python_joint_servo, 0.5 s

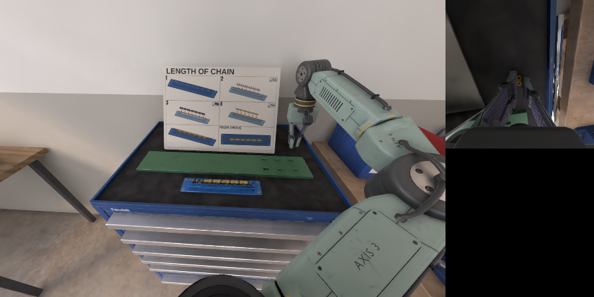R joints 69 111 -80 74 105 -106 20, 719 -293 20, -2 -6 -100, -21 -97 6, 10. Torso joints 569. Base. Head -1 37. Camera 243 -2 353, 80 -2 -60, -2 -100 0
arm.servo_j([1.206, 1.942, -1.401, 1.290, 1.831, -1.854, 0.357])
arm.gripper.move(0.010)
torso.move(0.569)
base.move(0.000, 0.000, 0.000)
head.move(-0.020, 0.648)

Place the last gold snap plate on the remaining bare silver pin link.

arm.servo_j([1.208, 1.935, -1.403, 1.297, 1.827, -1.849, 0.361])
